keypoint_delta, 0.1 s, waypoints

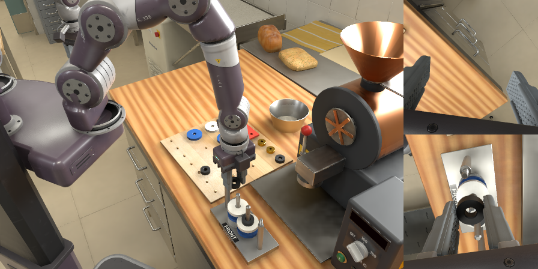R 40 684 643, -1 100 1, 88 0 48, 32. L -417 531 1055, 0 100 0, -90 0 44, 94. Base. Camera 847, -4 63 78, 100 7 0

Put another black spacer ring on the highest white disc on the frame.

R509501484528500512473500481 L500500501 B500500500
